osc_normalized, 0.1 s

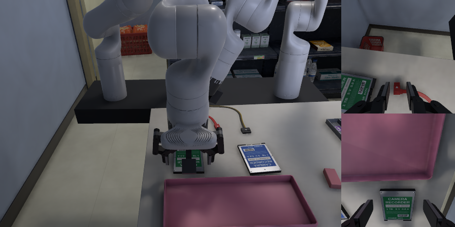R 539 -38 39, -26 -1 -97, 2 -100 0, 85. L 392 -57 47, 10 -50 -86, -98 -19 0, 31. Camera 983 -32 437, -84 -7 -53, -6 100 -5

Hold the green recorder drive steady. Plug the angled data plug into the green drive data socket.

[-0.001, 0.003, -0.026, 0.000, 0.000, 0.000, -0.88, 0.001, 0.000, -0.028, 0.000, 0.000, 0.000, 0.27]
